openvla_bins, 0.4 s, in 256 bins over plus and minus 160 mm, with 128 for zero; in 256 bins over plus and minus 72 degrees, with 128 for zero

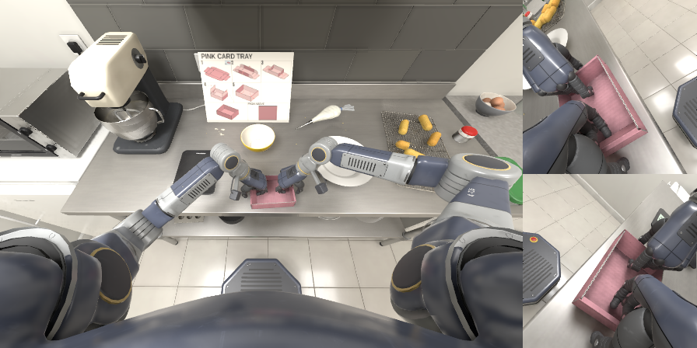R 116 67 696, 22 50 84, -97 17 15, 22, tips 22 21 123, 15 74 117, 5 43 66, -10 38 59, -21 38 54. L -35 78 689, -22 53 82, -97 -2 -24, 19, tips 22 -21 124, 16 -68 118, 7 -42 65, -9 -38 59, -20 -38 55. Base. Head 0 58. Camera 640, 0 -53 -85

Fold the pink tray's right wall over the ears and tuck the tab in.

127 123 121 128 122 132 56 128 128 128 128 123 128 128 124 123 128 128 128 128 128 128 126 123 121 129 135 126 68 128 128 128 128 126 127 126 129 127 128 128 128 128 128 128 128 128 128 128 128
